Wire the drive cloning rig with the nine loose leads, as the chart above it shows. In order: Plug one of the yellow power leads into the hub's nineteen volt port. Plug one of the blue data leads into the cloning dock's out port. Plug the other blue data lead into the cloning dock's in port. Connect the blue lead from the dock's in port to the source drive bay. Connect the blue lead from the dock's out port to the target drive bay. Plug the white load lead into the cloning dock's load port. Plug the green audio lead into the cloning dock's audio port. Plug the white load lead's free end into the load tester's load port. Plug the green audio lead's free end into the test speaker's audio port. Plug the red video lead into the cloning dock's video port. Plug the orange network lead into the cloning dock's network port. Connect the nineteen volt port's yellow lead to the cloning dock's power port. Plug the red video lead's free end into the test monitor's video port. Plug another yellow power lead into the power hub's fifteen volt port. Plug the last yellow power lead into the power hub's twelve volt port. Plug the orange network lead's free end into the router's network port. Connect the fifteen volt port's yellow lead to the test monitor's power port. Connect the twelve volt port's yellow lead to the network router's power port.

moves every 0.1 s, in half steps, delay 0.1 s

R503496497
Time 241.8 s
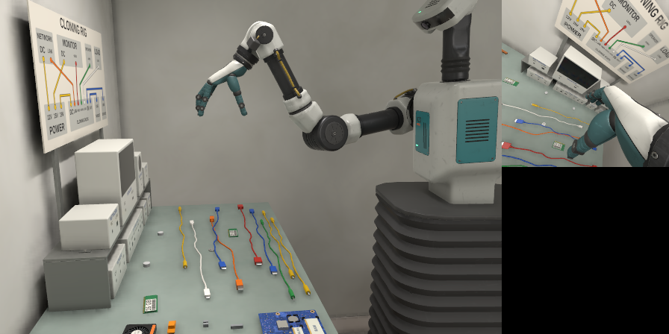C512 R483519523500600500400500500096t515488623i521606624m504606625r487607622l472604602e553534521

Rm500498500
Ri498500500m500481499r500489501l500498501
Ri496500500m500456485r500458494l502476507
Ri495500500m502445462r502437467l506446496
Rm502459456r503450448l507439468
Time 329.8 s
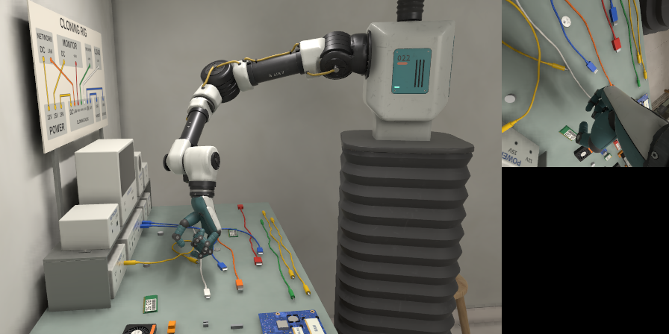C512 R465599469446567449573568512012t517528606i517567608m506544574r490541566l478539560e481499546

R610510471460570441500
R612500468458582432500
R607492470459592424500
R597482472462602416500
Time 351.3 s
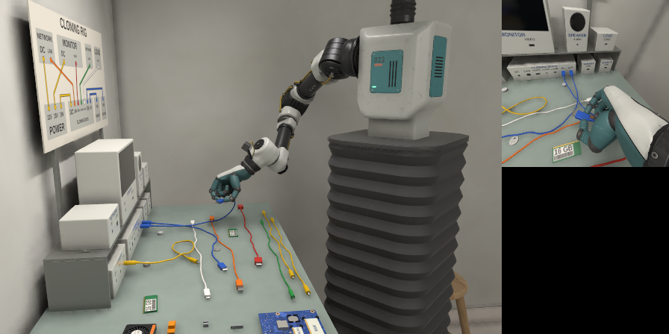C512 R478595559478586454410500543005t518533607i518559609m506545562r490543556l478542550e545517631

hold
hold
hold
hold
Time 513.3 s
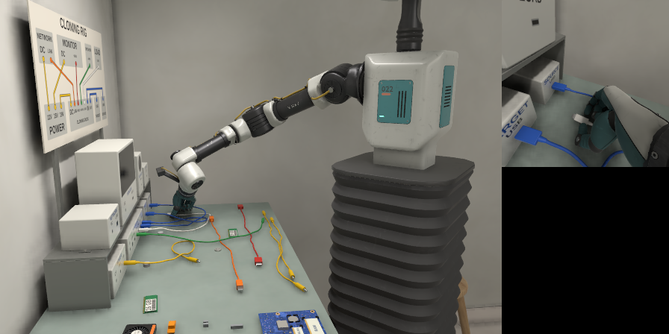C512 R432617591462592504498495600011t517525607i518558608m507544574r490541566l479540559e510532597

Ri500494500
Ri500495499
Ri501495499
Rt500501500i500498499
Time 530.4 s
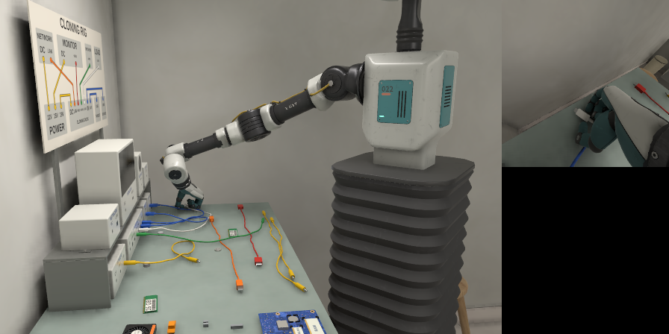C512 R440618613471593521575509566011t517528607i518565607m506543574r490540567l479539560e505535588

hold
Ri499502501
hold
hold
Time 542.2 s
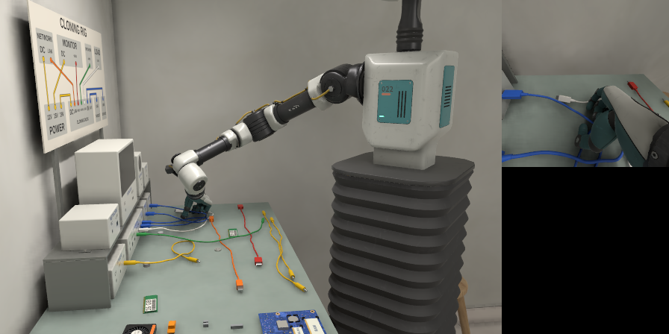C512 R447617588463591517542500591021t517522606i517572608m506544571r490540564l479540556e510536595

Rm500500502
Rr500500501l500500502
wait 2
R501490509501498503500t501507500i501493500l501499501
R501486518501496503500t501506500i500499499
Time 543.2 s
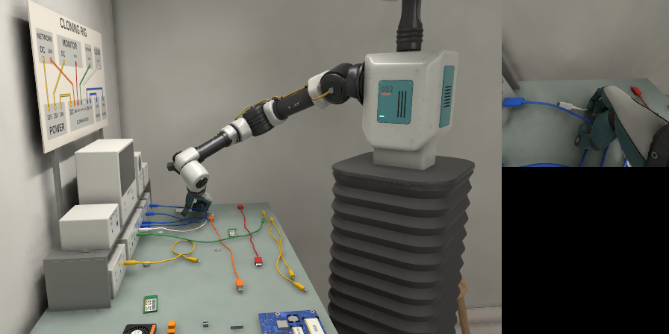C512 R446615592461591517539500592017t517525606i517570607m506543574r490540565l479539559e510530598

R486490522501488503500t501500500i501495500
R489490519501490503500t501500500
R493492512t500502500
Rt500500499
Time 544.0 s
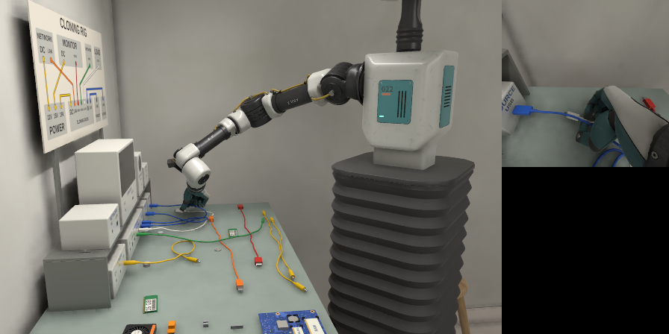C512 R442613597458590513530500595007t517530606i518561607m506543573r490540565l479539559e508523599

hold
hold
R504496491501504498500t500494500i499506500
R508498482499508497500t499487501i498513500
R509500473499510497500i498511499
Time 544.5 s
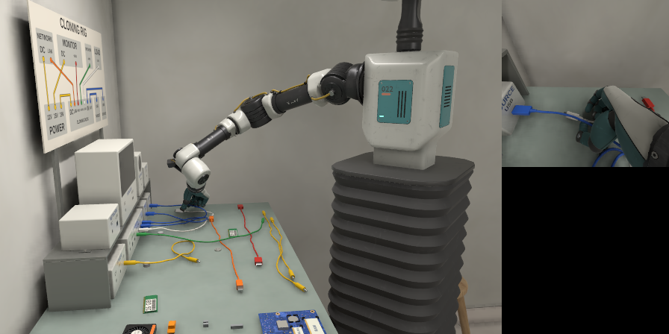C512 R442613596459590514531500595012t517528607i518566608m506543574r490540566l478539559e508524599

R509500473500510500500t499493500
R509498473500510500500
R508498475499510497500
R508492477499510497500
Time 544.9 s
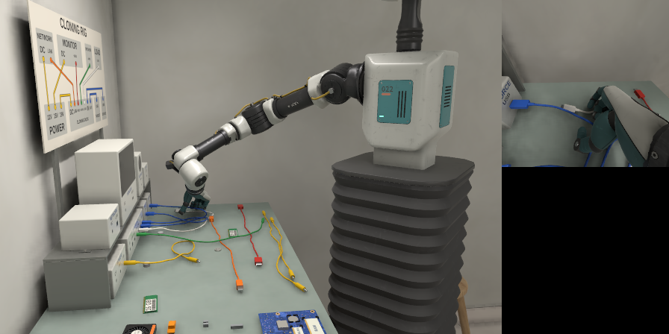C512 R444614592460590516538500593026t516519607i516575607m506543574r490540566l478539559e509529598

R506484481500510500500
R503474488500508500500
R500470496500506500500
R496476509500502500500
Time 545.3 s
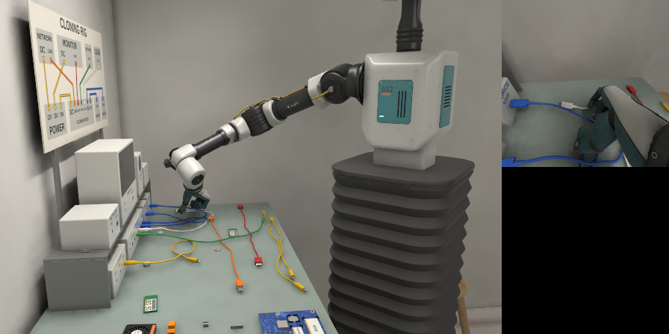C512 R445611589462591518543500590026t516519607i516575607m506543574r490540566l478539559e509531596

R493486521500496500500t501506499i501494500
R492494529500492500500t501512499i501488500
R492498529500490500500
R493504525502488501500i501495500
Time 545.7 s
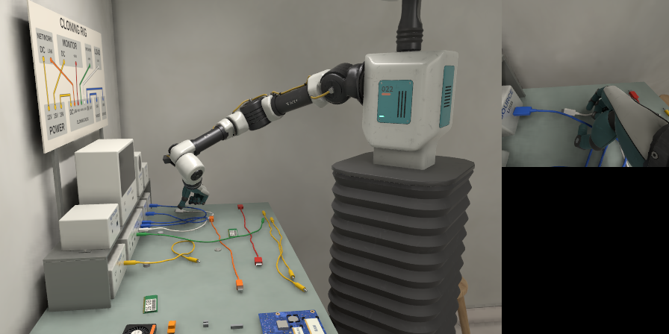C512 R443609593462591517541500591014t517526606i517567608m506543574r490540566l478539559e507526597

R498508521501486503500t500497501
R500512515501484503500t500495500i501497499m500500499r500500498l501500499
R501512509501484503500t500499500i500499500m500500501r500500499l501500500
R503508503t500503500m500500501r500500501
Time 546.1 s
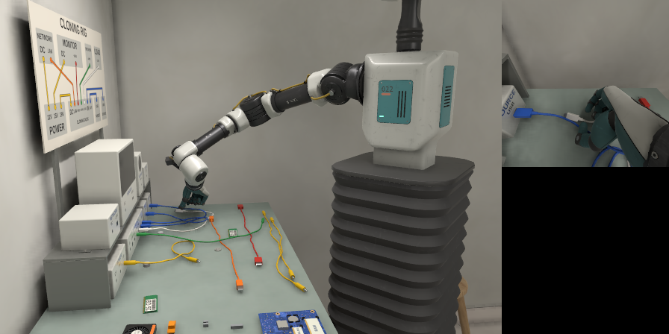C512 R442612597459590514532500595012t517526606i518563607m506543574r490540565l479539559e507523599

R502500501500496500500t500504500r500500501
Rt500501499i500498499m500500499
Rt500502500i500500501m500501500
R503496499t500501499i500498499m500500499r500500499
Rt501504499i501496499m500500497r500500497l500500498
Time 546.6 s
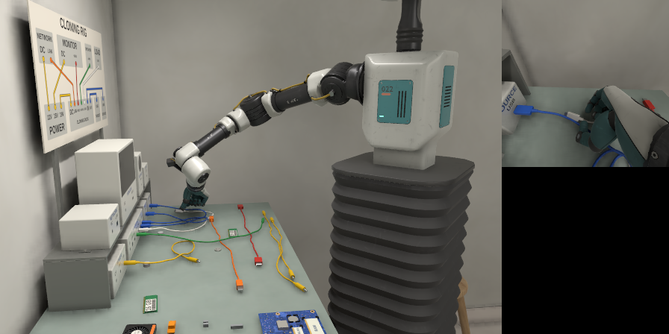C512 R442612597459590513529500596008t517530606i518563608m506543574r490540566l479539559e508522599

Rt500501500i500501500m500500501r500500501l500500501
Rt500500501m500500501r500500501l500500501
hold
R501498503502498501500
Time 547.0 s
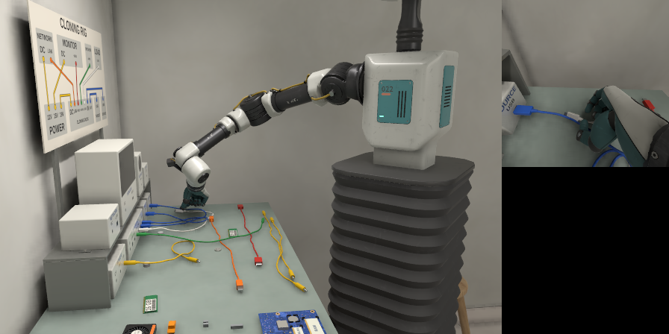C512 R442613597459590513529500596006t518532606i518563608m506543574r490540566l479539560e508522599

R497504512504492500500t500499500
R497510516504490500500
R496512514504490500500
R497510501
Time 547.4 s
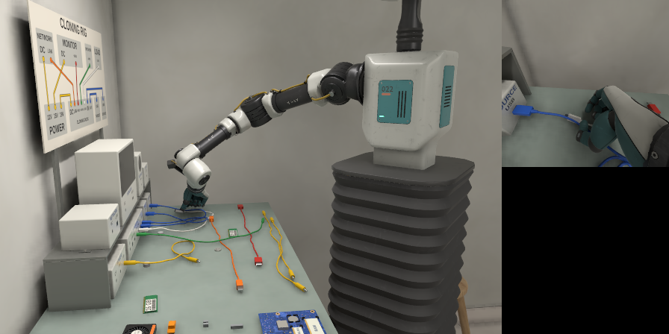C512 R441614599458590513525498597008t518531606i518563608m506543574r490540566l479539560e508523600

R498506490
R499504487
R500508489
R501508494
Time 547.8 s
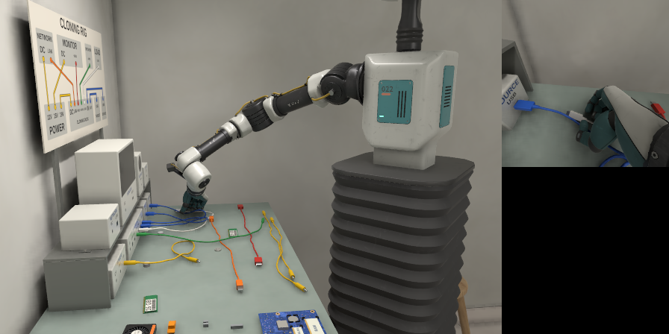C512 R441616598458590513523497597008t518531606i518563608m506543574r490540566l479539560e510527599

hold
hold
hold
Rt499504501i500495500
hold
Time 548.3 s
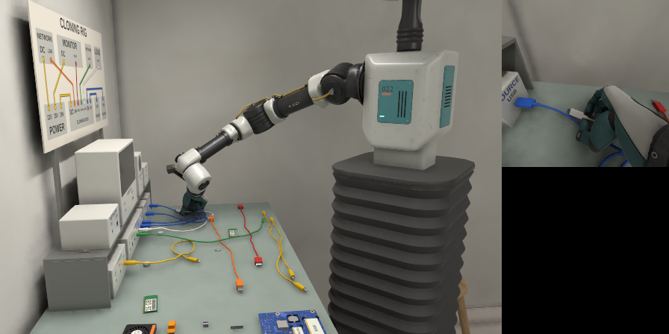C512 R440617598458590513523497597007t518531606i518563608m506543574r490540566l479539560e510529599

Ri500495500
Rt500498500i501495500
Ri501495500
Ri501495500
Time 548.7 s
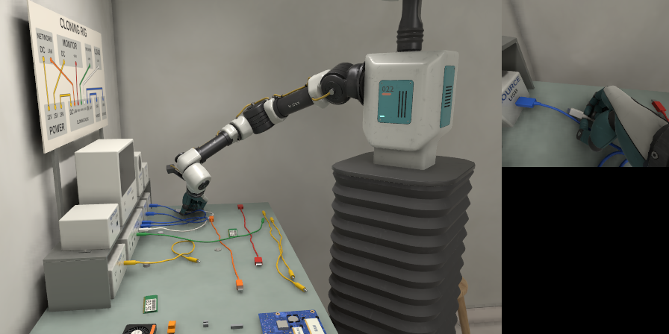C512 R440617597458590513523497597002t518533606i519557608m506543574r490540566l479539560e510529599

Ri500495500
Ri500495500
Ri501495499
Rt499501500i500499499
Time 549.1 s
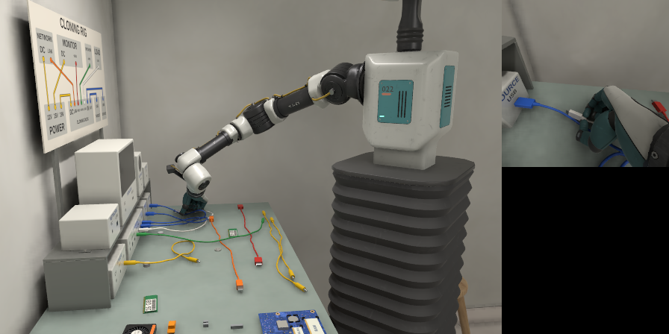C512 R440617598458590513523497597001t518531606i519551608m506543574r490540566l479539560e510529599

Rt500505499i501497498m500500499r500500499l500500499
Ri500497498m500500497r500500497l500500497
R502498501
Rt500505498i501495497m500500497r500500497l500500497
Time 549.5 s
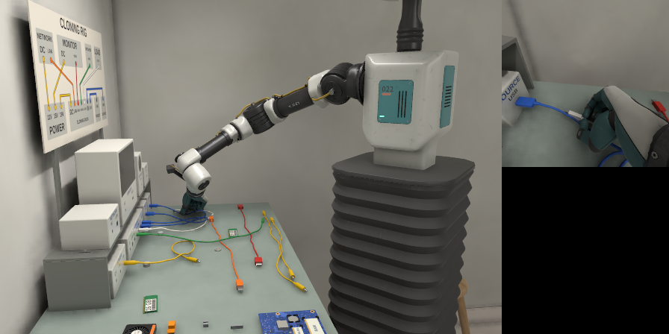C512 R440617597458590513523497597000t518534606i519550608m506543572r490540564l479539558e510529599

Rt500505497i501494496m500500497r500500497
Rt500506497i501493496m500500497l501501498
hold
Rt500508496i501492495m500501498r500501498l500501498
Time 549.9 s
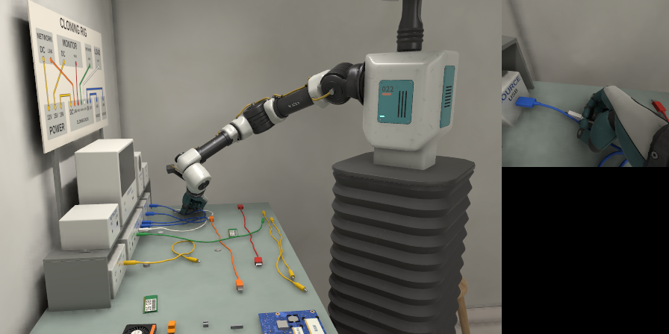C512 R440617597458590513523497597000t518534607i522550609m507543568r490540561l479540555e510529599

R503492503
R506486507500502500500t501509495i499491494m500500497r500501498l500501498
R514484508500510500500
R524486506500520500500t501509497i502492495m500501498r500501498l500501498
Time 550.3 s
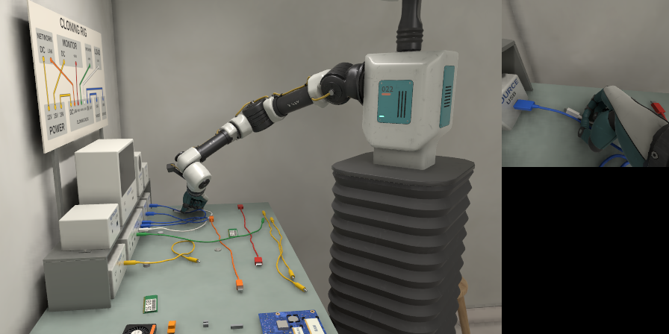C512 R441616599458590513524497597000t518537605i520547606m507544566r490541559l478541553e510528599

R533488505498528499500t501509496m500501498
R523490501497522501500i502492494r499501498
R511494500t501509496l500500499
Rm500500499r500501499
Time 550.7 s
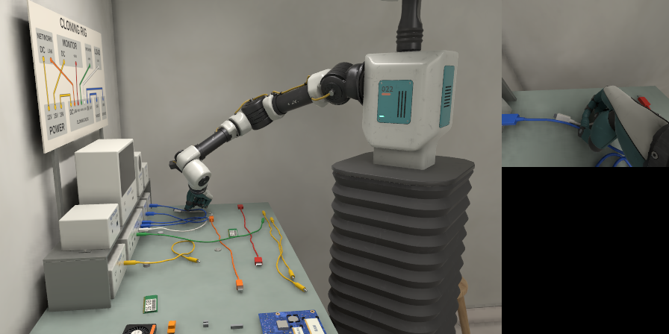C512 R445615600460590518538498593000t518537606i520547607m507545563r490542557l478542552e509525600

Rr500501499
R496494500t501507497i501495496m500500501r500500501l500500501
R489492504497498501500t500499500i499506499m500498504r500500503
R483490508496498500500t500493501i498515501m500499509r500498508l501497505
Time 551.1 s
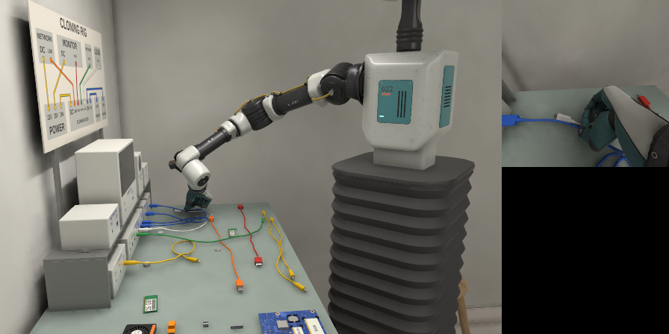C512 R445615600460590518538499592000t518537606i520548607m507545564r490542557l478542551e509526599

R481490509496498500500t500491501i498517501m499501508r500499505l501498504
R480492507496498500500m499500506
R480492507496498500500t500497500r500500502l500500502
R482494507496498500500m500500502
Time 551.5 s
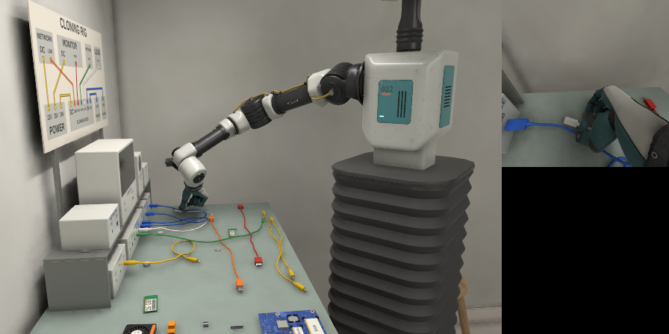C512 R441614601460590514537502593010t517529607i518565607m506544573r490541563l478540556e508525599

R483498504m500500501r500500502l500500502
R486502496r500500502
R491504490r500499501l501500502
R495504487r500499501
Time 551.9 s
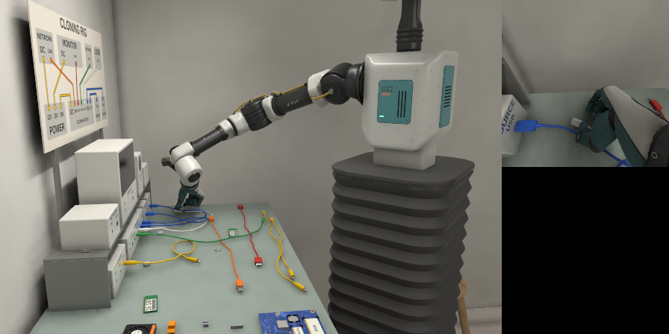C512 R437614602460591512536503593011t517529606i518566607m506544574r490541565l478539558e508526598

R497506488
R499510493l500500501
R502512496
R503508497
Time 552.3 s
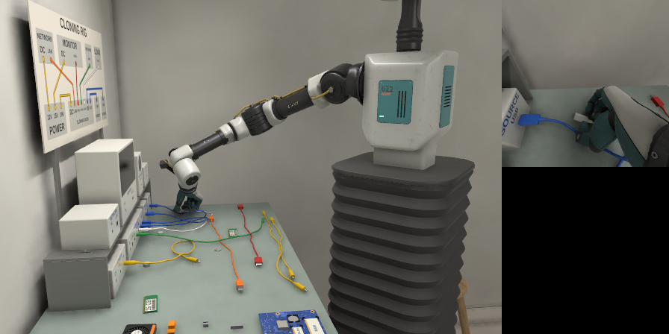C512 R436616600460591513536503593011t518529606i518566607m506544574r490540566l479539559e509531596

hold
hold
Rt500502500i500498500
Rt500505500i500495500
hold
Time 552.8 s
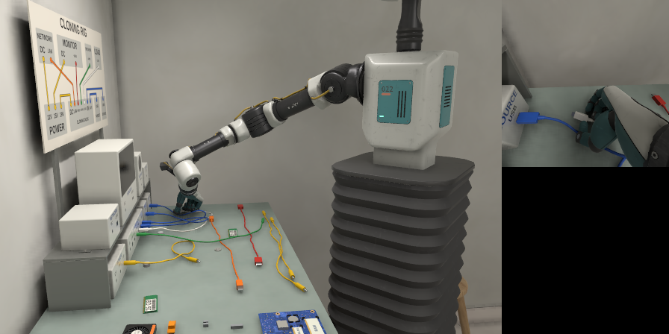C512 R436617600459591513536503593009t518530606i518565608m506544574r490540566l479539560e509532596

Ri500495500
Ri501495500
Rt500496500i501495500
Rt500499499i500499499
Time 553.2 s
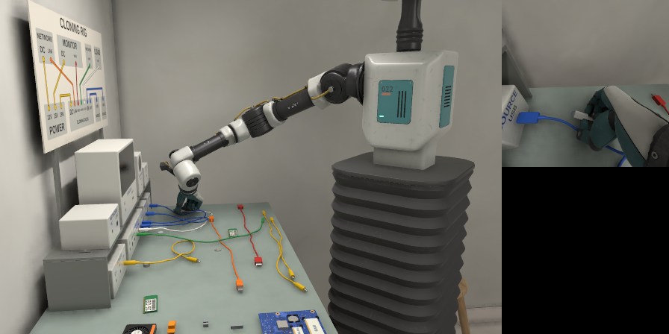C512 R436617600459591513536503593003t518533607i519559608m506543574r490540566l479539560e509532596

Rt500505497i500495497m500500499r500500498l500500499
Rt501510496i501493496m500500497r500500497l501500497
Rt501511496i502491496r500500497
Rt501509496i502492496m500500497r500500497l501501497
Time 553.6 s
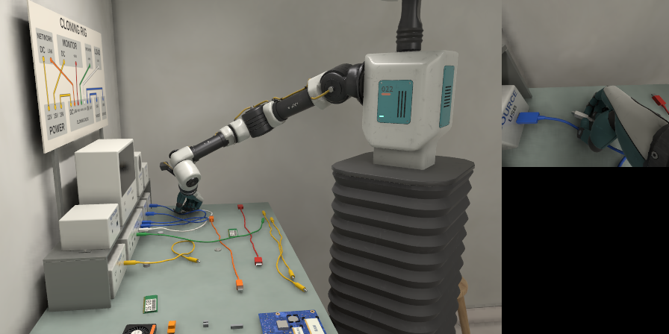C512 R436617600459591513536503593000t518535605i519555606m506543572r490540564l479539558e509532596

Rt501509496m500500497r500500497
Rt501510495i501491495m500500497r500500497l500500498
Rm500500497r500500497l500500498
Rm500500497l500500498
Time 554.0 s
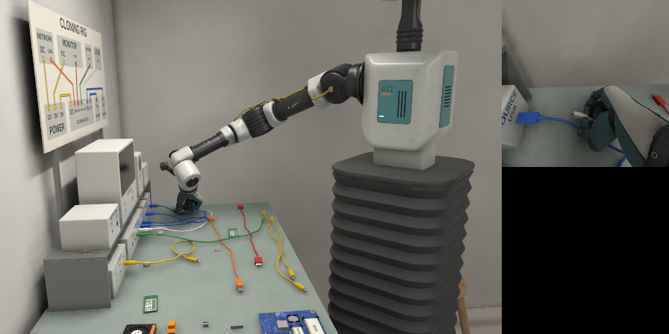C512 R436617600459591513536503593000t518537605i521555607m506543568r490540560l479540555e509532596

Rm501500497r500501497l500501498
R502494501
R505484504i500490495m500501498l500501498
R509476508500504500500
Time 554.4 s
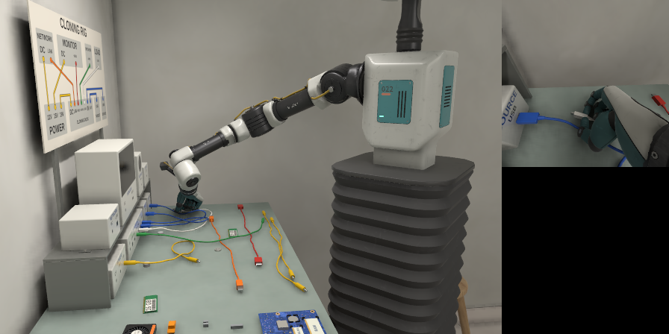C512 R436617600460591512536503593000t518537606i521555607m507544565r490541557l479541553e509532596

R524476510500512500500t501510495m500501498r500501499
R539484515503522499500
R556488517503530499500
R563490521503538499500t501511494i500490494r499501499
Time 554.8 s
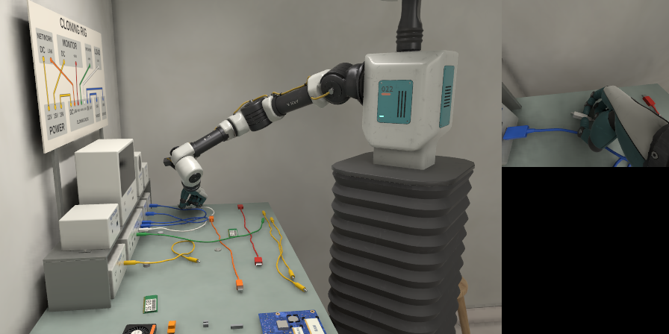C512 R442614603461591517545503589000t518536606i521555607m507545563r490542557l478541551e508527598

R565488521503540499500
R561490520502538496500
R549490517502530496500
R536492511501520498500
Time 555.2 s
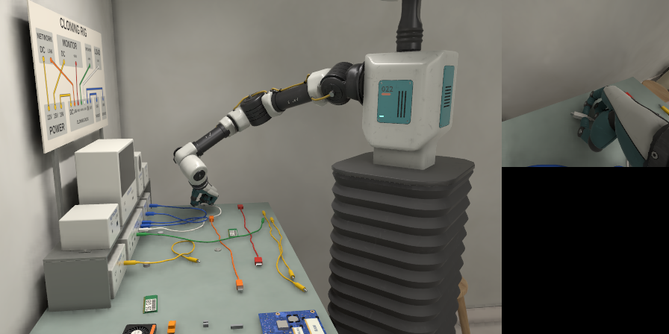C512 R454613608468591527566501575000t518537606i521555607m507545563r490542556l478541551e508522600

hold
R508494501500504500500
R503496499
hold
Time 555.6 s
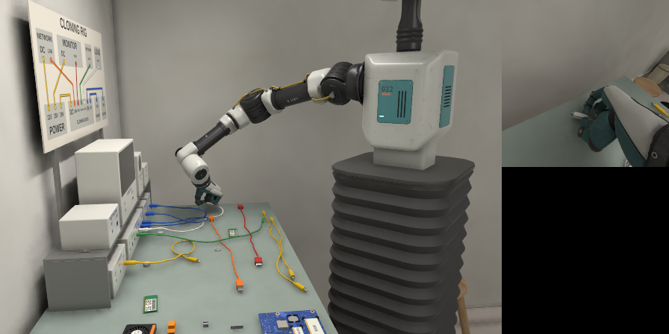C512 R457613609470591530571501571000t518537606i521554607m507545563r490542556l478541551e508520600

hold
hold
R503492499
R503480499e504494502
R501462498e506478502
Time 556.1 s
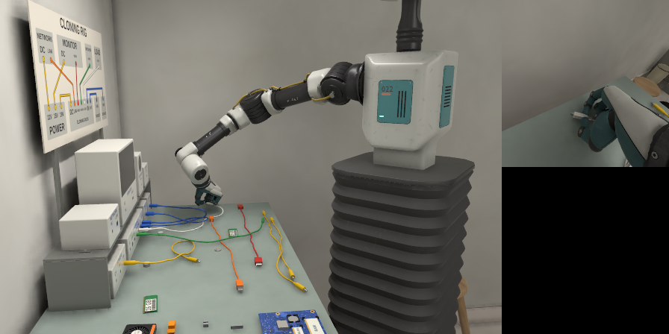C512 R457613609470591530571500571000t518537606i521554607m507545563r490542556l478541551e508520600

R501444498e504460502
R503438499e501450503
R504444500e503456503
R504450500e507466503
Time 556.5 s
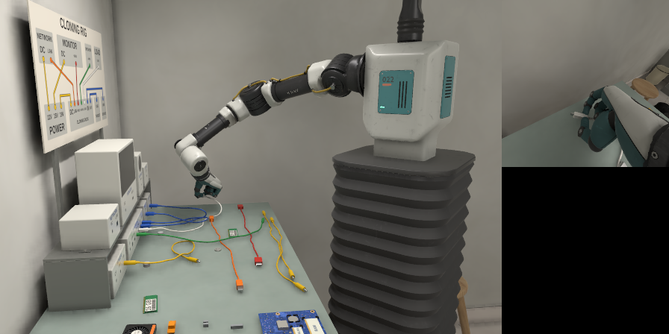C512 R456604609470591530571501571000t518537606i521554607m507545563r490542556l478541551e507511600

R504454500e509474504
R503460499e513484501
R503476499e511498500
hold
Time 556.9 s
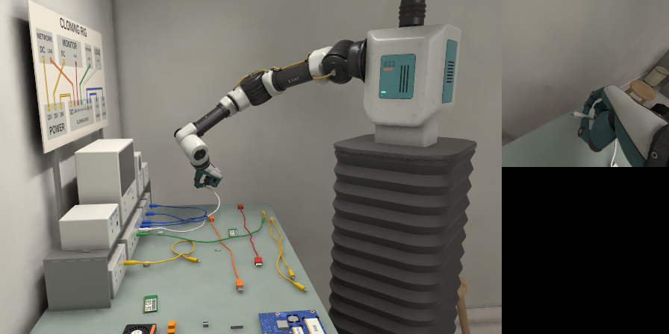C512 R457595609470591530571500571000t518537606i521554607m507545563r490542556l478541551e508504601

hold
hold
hold
hold
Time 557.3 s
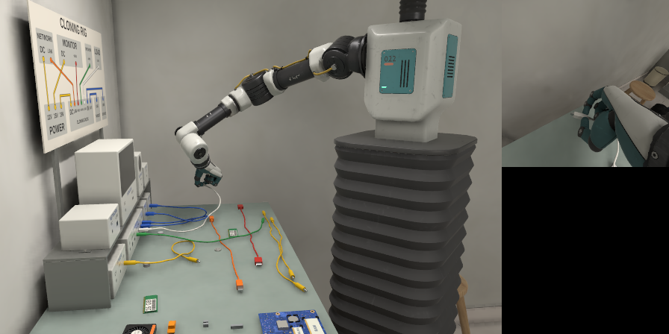C512 R457595609470591530571500571000t518537606i521554607m507545563r490542556l478541551e509504601

R508494501500506500500
R515496504500514500500
R524496510501524498500
R529498513501530498500
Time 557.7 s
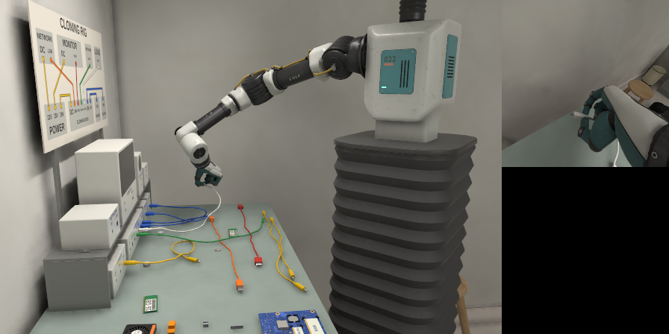C512 R458595610471591531574500568000t518537606i521555608m507545563r490542556l478541551e509504601

R532498516500534500500
R534498517500536500500
R536496518500538500500
R539500517500538500500
